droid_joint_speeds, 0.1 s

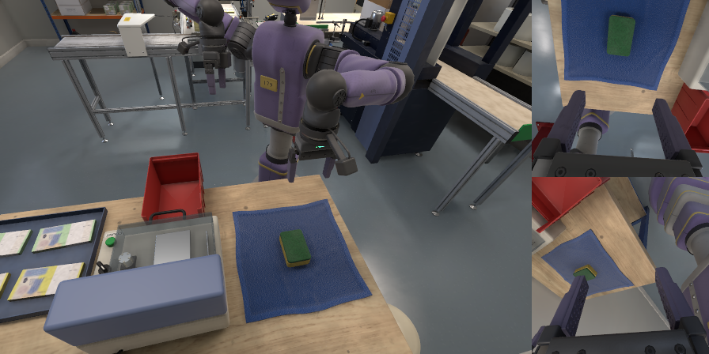R joints 144 49 -113 132 -60 72 -34, 257 -91 327, 16 15 -97, -92 -33 -20, 68. L joints 113 53 -100 79 99 -98 71, 400 272 297, 3 3 -100, 71 -71 0, 68. Torso joints 497. Camera 779 387 661, -62 -36 -70, -54 84 5

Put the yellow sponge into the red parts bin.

[-0.41, 0.10, 0.54, -0.04, -0.11, 0.33, 0.14, 0.00, -0.39, 0.02, 0.70, -0.02, -0.31, -0.32, 0.02, 0.00, -0.069]
